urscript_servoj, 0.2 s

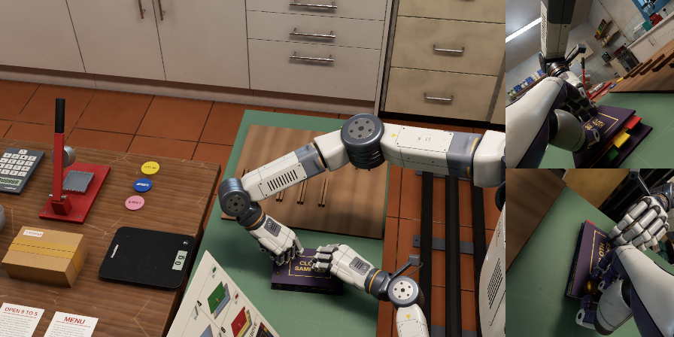R joints 78 21 -100 48 113 -102 -145, 559 -198 25, 0 0 -100, -99 14 0, 13, tips 17 27 106, 17 67 108, 6 43 74, -10 40 66, -21 39 60. L joints 17 4 -72 102 -52 -54 67, 445 -178 49, 64 -30 -71, -64 31 -70, 14, tips 15 -33 123, 21 -62 126, 4 -62 125, -12 -63 122, -28 -65 109. Torso joints 687. Base. Camera 378 761 1304, 17 -69 -71, -98 -20 -4
servoj([1.3619, 0.3590, -1.7427, 0.8385, 1.9642, -1.7840, -2.5234]) # right
rq_move(221) # right
set_thumb([0.017, 0.027, 0.106]) # right
set_index([0.017, 0.067, 0.108]) # right
set_middle([0.006, 0.043, 0.074]) # right
set_ring([-0.010, 0.040, 0.066]) # right
set_little([-0.021, 0.039, 0.060]) # right
servoj([0.3004, 0.0723, -1.2611, 1.7715, -0.9001, -0.9360, 1.1767]) # left
rq_move(218) # left
set_thumb([0.015, -0.033, 0.123]) # left
set_index([0.021, -0.062, 0.126]) # left
set_middle([0.004, -0.062, 0.125]) # left
set_ring([-0.012, -0.063, 0.122]) # left
set_little([-0.028, -0.065, 0.109]) # left
set_torso([0.687])
set_base([0.000, 0.000, 0.0000])

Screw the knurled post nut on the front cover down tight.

servoj([1.3601, 0.3539, -1.7429, 0.8236, 1.9636, -1.7877, -2.5324]) # right
rq_move(230) # right
set_thumb([0.018, 0.031, 0.107]) # right
set_index([0.018, 0.062, 0.108]) # right
set_middle([0.006, 0.044, 0.073]) # right
set_little([-0.021, 0.039, 0.059]) # right
servoj([0.2985, 0.0711, -1.2632, 1.7461, -0.9025, -0.9286, 1.1889]) # left
rq_move(147) # left
set_thumb([0.016, -0.006, 0.126]) # left
set_index([0.021, -0.063, 0.126]) # left
set_ring([-0.012, -0.064, 0.122]) # left
set_base([0.000, 0.000, -0.0002])
